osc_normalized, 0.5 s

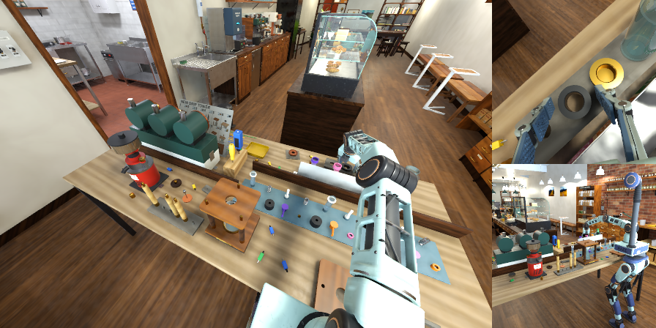R 846 -74 70, 44 -25 -86, -50 -87 0, 76. Base. Head 25 44. Camera -6 170 724, 65 30 -69, 42 -91 0

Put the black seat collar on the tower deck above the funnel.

[0.002, -0.004, 0.002, 0.000, 0.000, 0.000, 0.33, 0.000, 0.000, 0.000, 0.000, 0.000]
